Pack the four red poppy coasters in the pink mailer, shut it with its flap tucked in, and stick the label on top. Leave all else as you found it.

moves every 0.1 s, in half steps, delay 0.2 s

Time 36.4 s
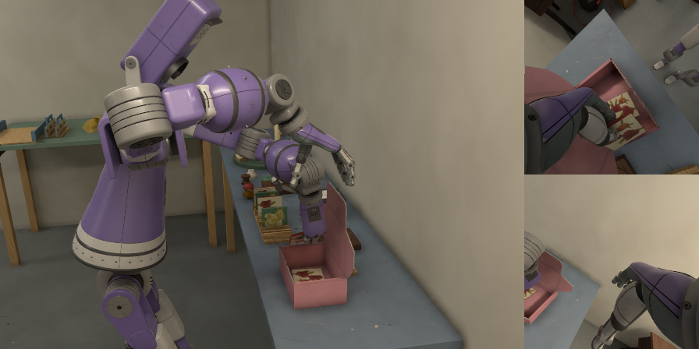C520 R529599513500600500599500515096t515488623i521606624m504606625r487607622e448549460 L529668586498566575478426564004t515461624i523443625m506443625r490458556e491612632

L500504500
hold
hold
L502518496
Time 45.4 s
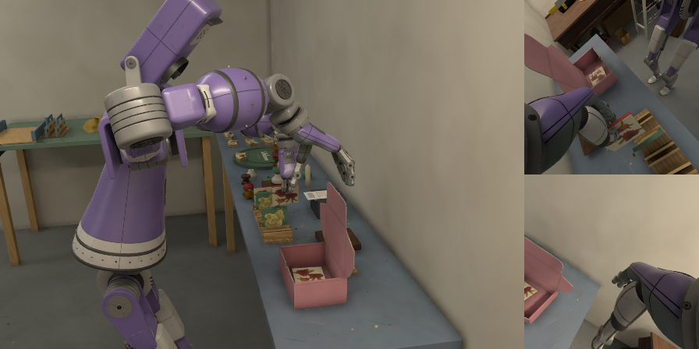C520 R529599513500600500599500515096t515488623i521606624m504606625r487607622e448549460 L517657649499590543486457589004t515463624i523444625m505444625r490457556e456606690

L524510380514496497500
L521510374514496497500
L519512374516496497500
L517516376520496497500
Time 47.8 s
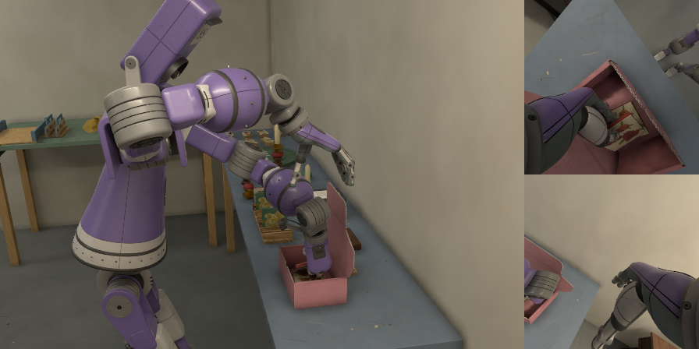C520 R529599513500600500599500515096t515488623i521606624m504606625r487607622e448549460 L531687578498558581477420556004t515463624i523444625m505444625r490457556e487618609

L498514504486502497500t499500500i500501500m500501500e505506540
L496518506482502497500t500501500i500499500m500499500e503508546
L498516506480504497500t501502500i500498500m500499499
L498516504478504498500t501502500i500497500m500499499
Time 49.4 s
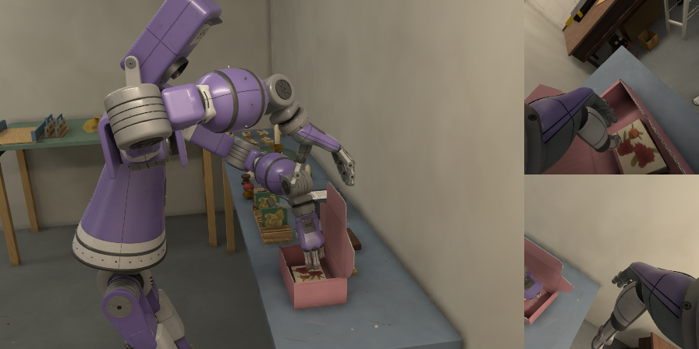C520 R529599513500600500599500515096t515488623i521606624m504606625r487607622e448549460 L529680575512594531477473593022t515472624i524435625m506434625r490460566e482624646

L484468591498436496500
L483478601498434494500
L484482611498434494500
L484486613498436496500
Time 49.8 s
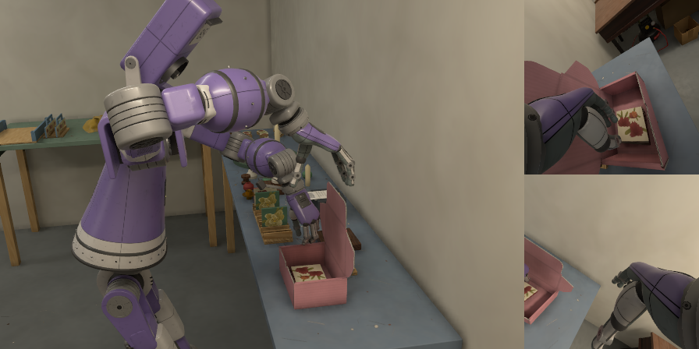C520 R529599513500600500599500515096t515488623i521606624m504606625r487607622e448549460 L525670591502595531441476577022t515472624i524435625m506434625r490460566e476622661

L482488620500432496500
L482492622500434494500
L480494622499436492500e440480556
L479494624499434492500e440476554
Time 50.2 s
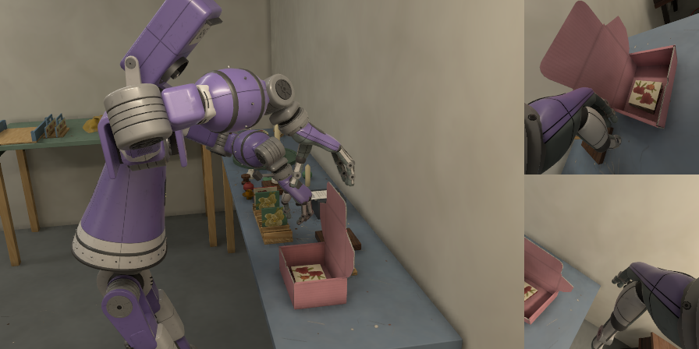C520 R529599513500600500599500515096t515488623i521606624m504606625r487607622e448549460 L521666616491596527410481538022t515472624i524435625m506434625r490460566e463622676

L478494620499436492500e441476544
L479496624501434492500e441474540
L478496622499436492500
L477498624499434492500
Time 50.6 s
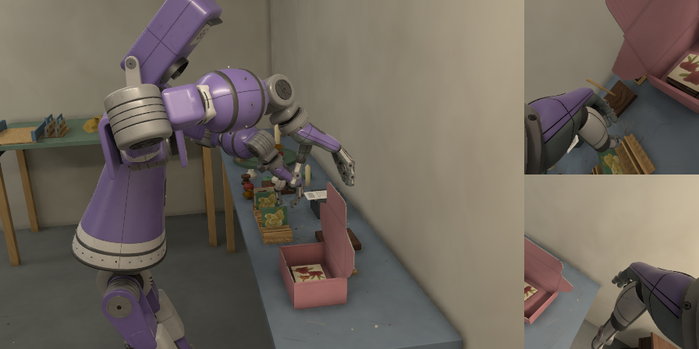C520 R529599513500600500599500515096t515488623i521606624m504606625r487607622e448549460 L516665643485597520401487490022t515472624i524435625m506434625r490460566e449617688

L476498620501434490500
L476502618501434490500
L476502614501436490500
L476504610501438490500
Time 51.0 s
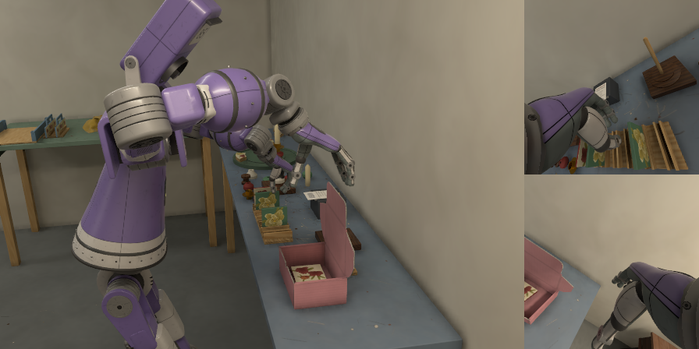C520 R529599513500600500599500515096t515488623i521606624m504606625r487607622e448549460 L511664670484598511418494443022t515472624i524435625m506434625r490460566e437611695

L475508606499436488500e477478512
L473512602499434488500
L476516592501436488500
L480526580501438488500
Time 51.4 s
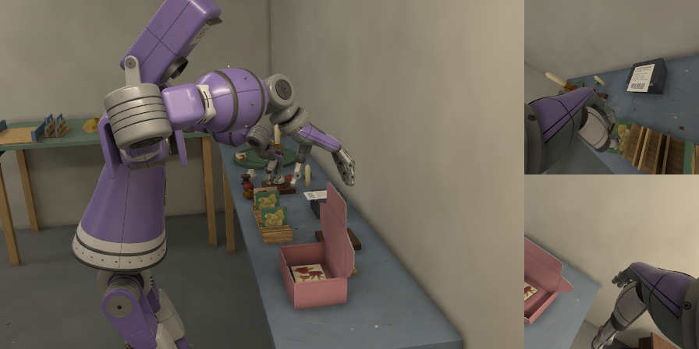C520 R529599513500600500599500515096t515488623i521606624m504606625r487607622e448549460 L505665695489599504455498411022t515472624i524435625m506434625r490460566e429606699

L483532565501442488500
L489528543499456492500
L492520525500470494500
L497510510502484496500
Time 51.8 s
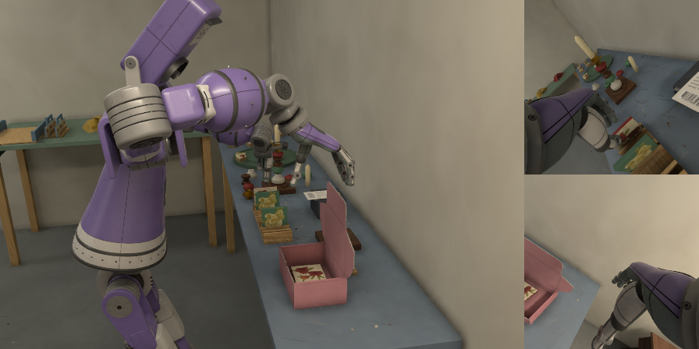C520 R529599513500600500599500515096t515488623i521606624m504606625r487607622e448549460 L501671713497600500501500400022t515472624i524435625m506434625r490460566e429607698

hold
hold
L500500500
L500502500
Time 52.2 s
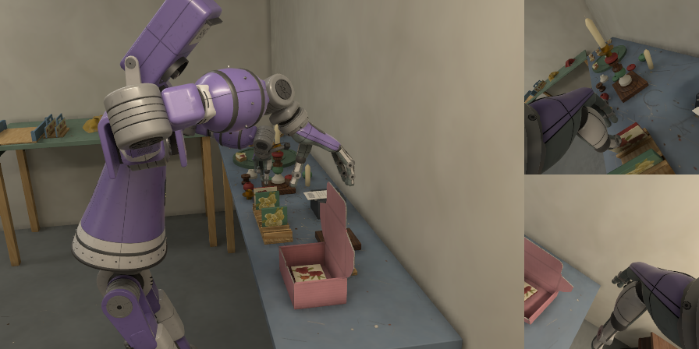C520 R529599513500600500599500515096t515488623i521606624m504606625r487607622e448549460 L500673716500600500515500401022t515472624i524435625m506434625r490460566e430609697

L500512498
L498524496
L498530498
L500532498
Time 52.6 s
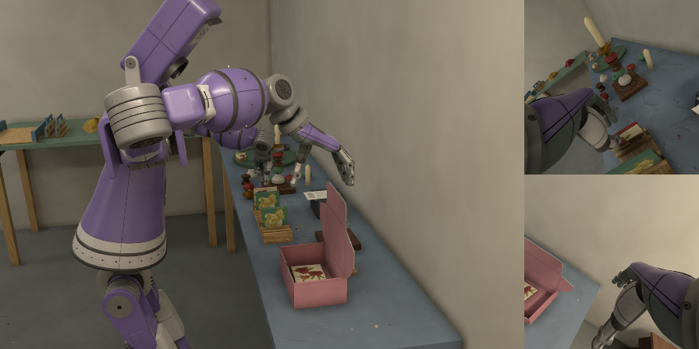C520 R529599513500600500599500515096t515488623i521606624m504606625r487607622e448549460 L500675715500600500515500401022t515472624i524435625m506434625r490460566e430610697

L500532498
L500528500
L500518500
hold
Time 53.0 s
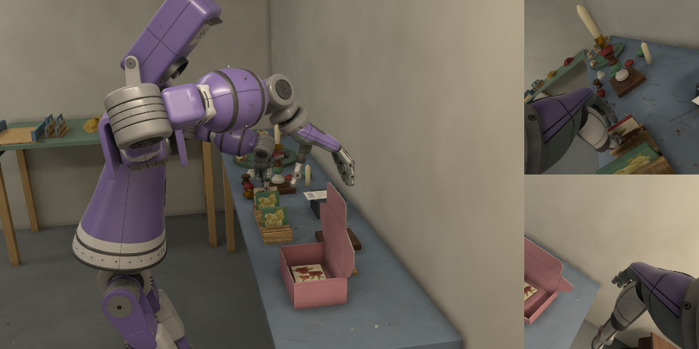C520 R529599513500600500599500515096t515488623i521606624m504606625r487607622e448549460 L500682715500600500515500401022t515472624i524435625m506434625r490460566e431613696

hold
Lt500498500i500502500m500502500
Lt500496500i500504500m500504500
Lt500496500
Lt500496500i500504500m500504500
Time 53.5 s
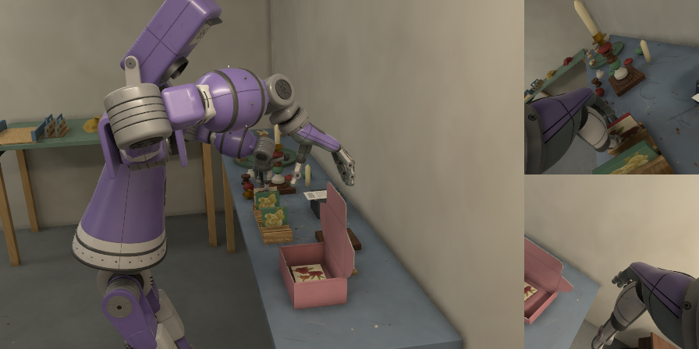C520 R529599513500600500599500515096t515488623i521606624m504606625r487607622e448549460 L500683715500600500515500401020t515471624i524435625m506435625r490460566e431614695

Lt500496500i500504500m500504500
Lt500496500i500504500m500504500
Lt500496500i500504500m500504500
Lt500496500i500504500m500504500
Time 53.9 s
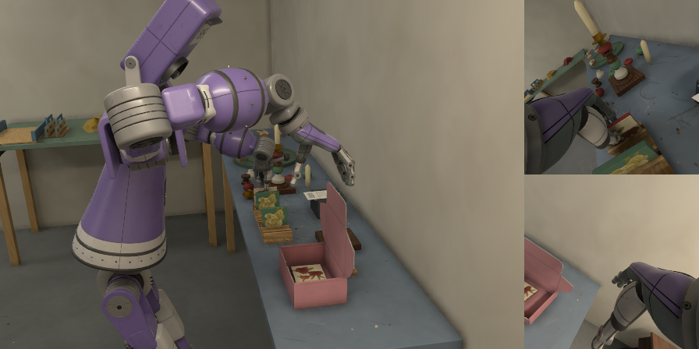C520 R529599513500600500599500515096t515488623i521606624m504606625r487607622e448549460 L500683715500600500515500401012t515466624i524440625m506440625r490460566e431614695

Lt500501500i500505500m500505500
Lt501493498i499503499m500502499
Lt502484494i498505497m499505497r500500497
Lt503476490i498507496m499507495
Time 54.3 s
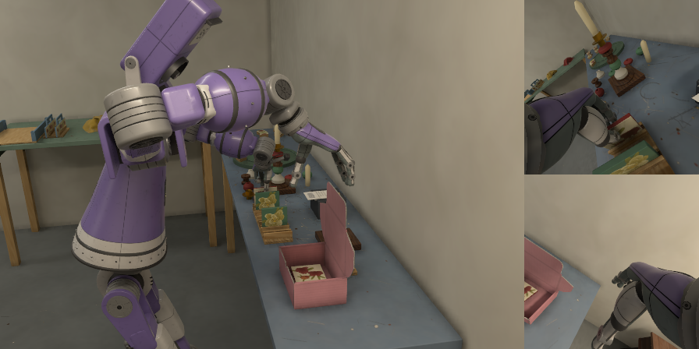C520 R529599513500600500599500515096t515488623i521606624m504606625r487607622e448549460 L500683715500600500515500401006t515466625i524444626m506444626r490460566e431614695

L500498500t502479491i498508496r500500497
L500484500t502480492i498510496m500509495r500500497
L500470500t502481493
L502462500500502500500r500500497
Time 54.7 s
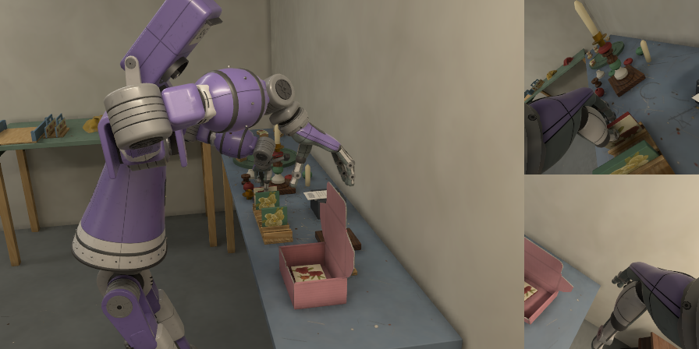C520 R529599513500600500599500515096t515488623i521606624m504606625r487607622e448549460 L500683715500600500515500401004t515462623i523443625m506443625r490460562e431614695

L504458498502506502500e497474510
L510448495506518502500m499510496r500499497
L517438491510532503500
L523436482512542505500
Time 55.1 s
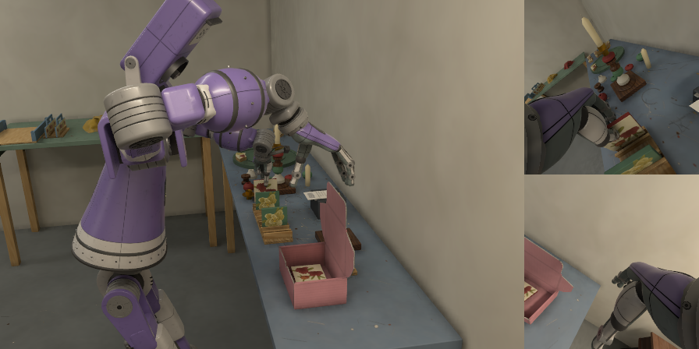C520 R529599513500600500599500515096t515488623i521606624m504606625r487607622e448549460 L501674715500600502511502401004t515462624i523443625m507443625r490460559e430610697

L526440476513546507500r500499499
L530448466513548507500
L531454458511550509500
L530464444509552511500m499510495r500499499
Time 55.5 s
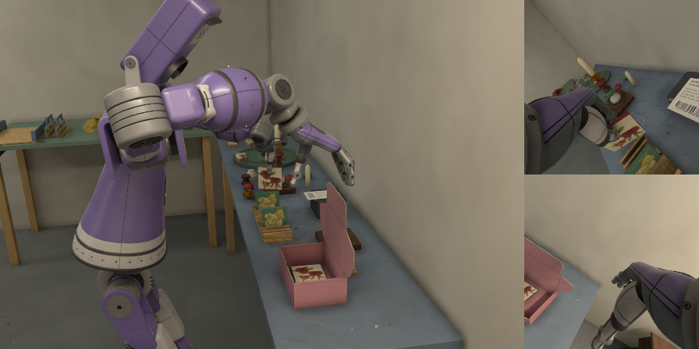C520 R529599513500600500599500515096t515488623i521606624m504606625r487607622e448549460 L506661711498599512479511403004t515462624i523443625m507443625r490458557e429604699

L531468428507556514500
L532476410507560516500
L529486400507562518500
L526496388505564520500
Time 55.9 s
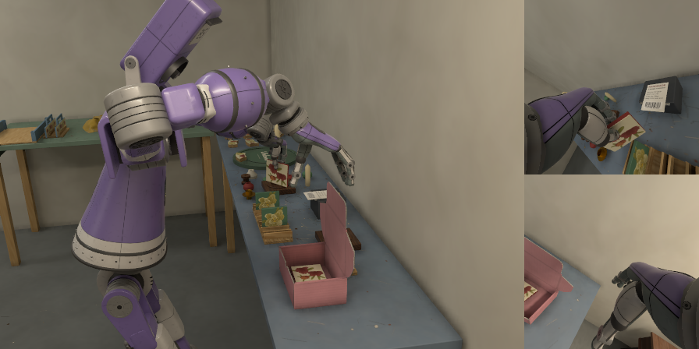C520 R529599513500600500599500515096t515488623i521606624m504606625r487607622e448549460 L512653697495598520440513421004t515462624i523443625m507443625r490457556e430603699

L522500382504562522500e545518485
L517506376504562522500e553520478
L517508370504564524500e560526470
L515510371504560524500e567528461
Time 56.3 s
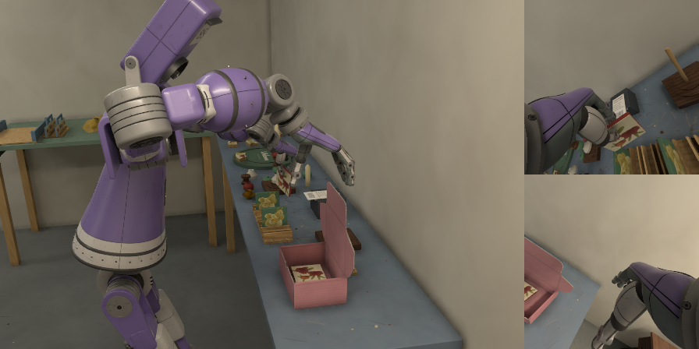C520 R529599513500600500599500515096t515488623i521606624m504606625r487607622e448549460 L518652672492596528409504459004t515462624i523443625m507443625r490457556e438607696

L513512367506560524500e575528455
L511512367506560526500
L511510369508560526500
L513512369510560525500
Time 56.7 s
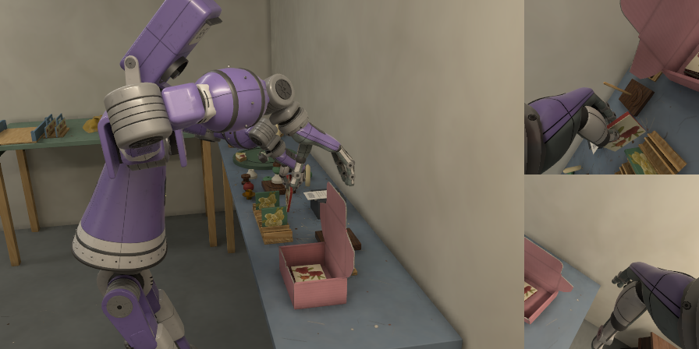C520 R529599513500600500599500515096t515488623i521606624m504606625r487607622e448549460 L520654644489592537401487504004t515462624i523443625m507443625r490457556e453613688

L515516369512558527500
L517520368514556531500e587498396
L517522374518554531500e580492386
L516528385522552533500e568490379
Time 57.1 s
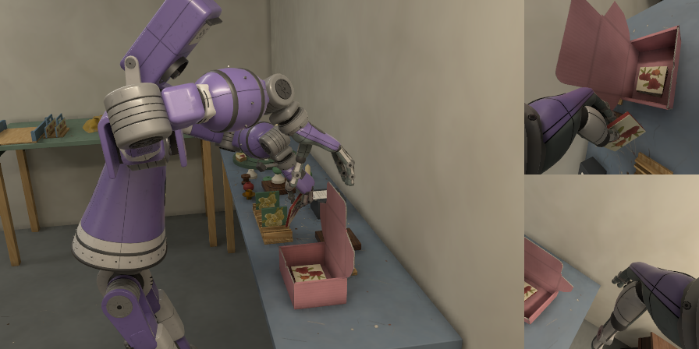C520 R529599513500600500599500515096t515488623i521606624m504606625r487607622e448549460 L523657615490586550418465544004t515462624i523443625m507443625r490457556e472617671

L515538393524550534500
L514544411526548532500
L511548429526544530500
L507540453522534523500e514486413
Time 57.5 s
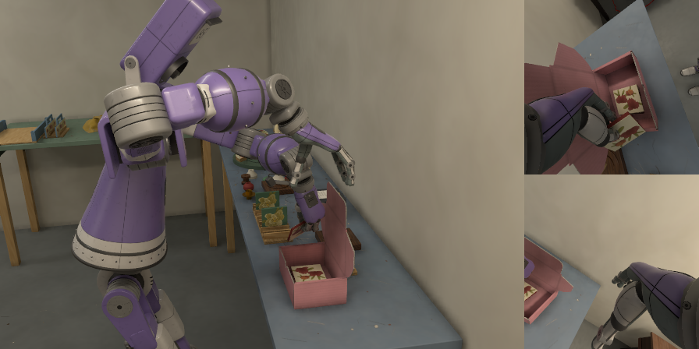C520 R529599513500600500599500515096t515488623i521606624m504606625r487607622e448549460 L527664591492573568452437561004t515462624i523443625m507443625r490457556e488615643

L504530474515524513500e510482445
L501516490506512506500e504490476
hold
hold
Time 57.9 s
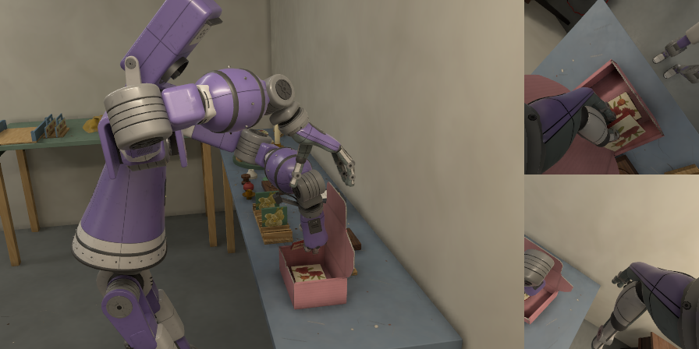C520 R529599513500600500599500515096t515488623i521606624m504606625r487607622e448549460 L529671582499560580477422558004t515462624i523443625m507443625r490457556e491612622

hold
L504524496502498500500
L507546491
L507554489504500502500t501481492i499509497m499511494
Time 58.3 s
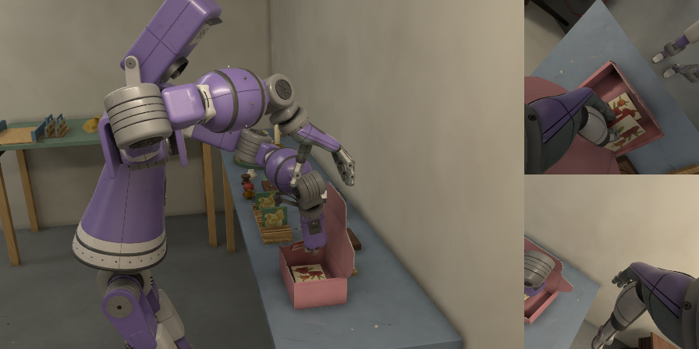C520 R529599513500600500599500515096t515488623i521606624m504606625r487607622e448549460 L529672582499560580477422559004t515462624i523443625m507443625r490457556e491612622

L507550491504500500500
L505542492
L504528494
L502514498
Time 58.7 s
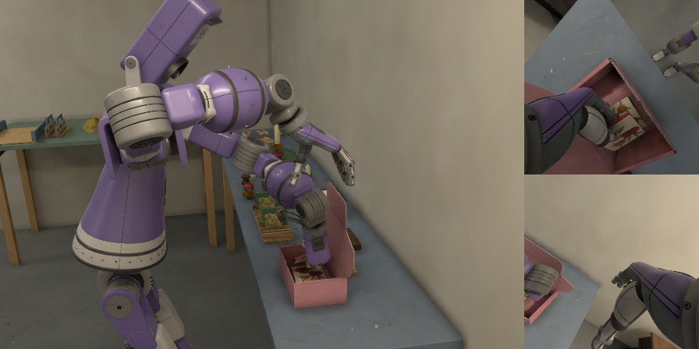C520 R529599513500600500599500515096t515488623i521606624m504606625r487607622e448549460 L530683580498558581477420556004t515462624i524443625m507443625r490457556e489616614

L500504500500500500500
hold
L500500500
L500502500t502486495i498506498m499509496
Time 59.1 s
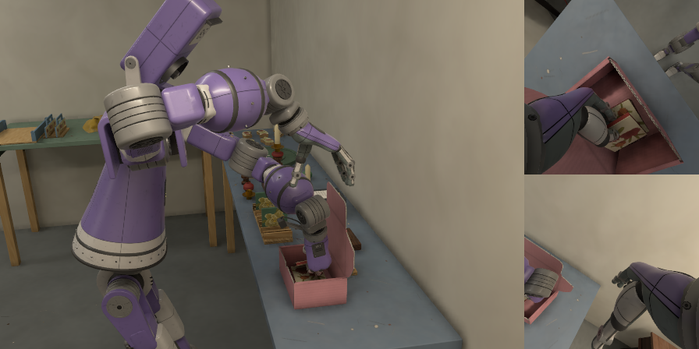C520 R529599513500600500599500515096t515488623i521606624m504606625r487607622e448549460 L531686579498558581477420556004t515462624i524444625m507443625r490457556e488617611

L498508498490502499500t500495499i499502500m499503499
L498512496480504497500t500501500i500499500m500499500
L498514498476504496500t500501500
L498514496474504496500t501502500i501498500m500499499
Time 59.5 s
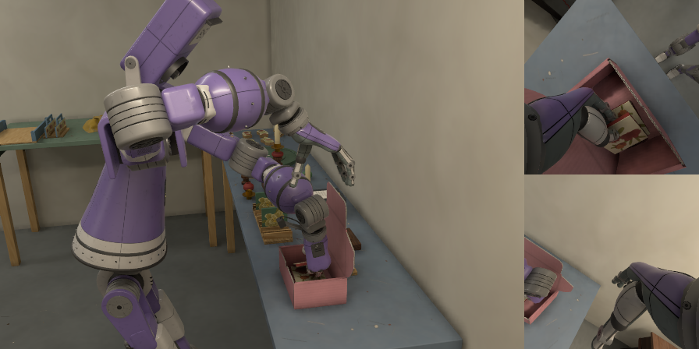C520 R529599513500600500599500515096t515488623i521606624m504606625r487607622e448549460 L530687579499562578477424560005t514463624i524443625m507442626r490457556e488618613

L500512494472506496500t501502500i500497500m500499499
L500510494468506496500t501506500i500494500m500496499r500501502
L501508492466506494500t501507500i500494500m500495499r500501505e490512557
L501504492466506494500t501507500m499495499r500501505
